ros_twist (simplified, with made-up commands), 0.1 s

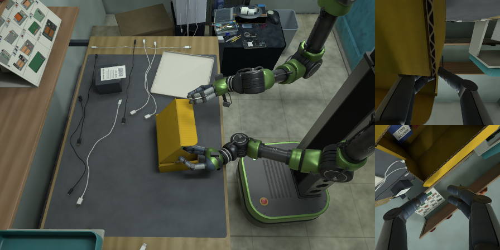R 549 -91 1020, 96 11 -27, 6 82 57, 39, tips 0 -29 146, 12 27 147, -12 27 147. L 603 110 915, 99 -12 9, 11 99 11, 0, tips 0 6 145, 12 -8 147, -12 -7 146. Base. Camera 611 546 1890, -3 -51 -86, -100 8 -1

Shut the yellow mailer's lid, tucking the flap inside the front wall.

right_twist: {linear: {x: 0.022, y: 0.126, z: 0.023}, angular: {x: 0.60, y: 0.36, z: -0.13}}
right_gripper: {position: 0.040}
right_thumb: {thumb_x: 0.000, thumb_y: 0.000, thumb_z: 0.000}
right_index: {index_x: 0.000, index_y: 0.000, index_z: 0.000}
right_middle: {middle_x: 0.000, middle_y: 0.000, middle_z: 0.000}
left_twist: {linear: {x: 0.000, y: 0.000, z: 0.000}, angular: {x: 0.00, y: 0.00, z: 0.00}}
left_gripper: {position: 0.000}
left_thumb: {thumb_x: 0.000, thumb_y: 0.000, thumb_z: 0.000}
left_index: {index_x: 0.000, index_y: 0.000, index_z: 0.000}
left_middle: {middle_x: 0.000, middle_y: 0.000, middle_z: 0.000}
cmd_vel: {linear: {x: 0.000, y: 0.000}, angular: {z: 0.00}}
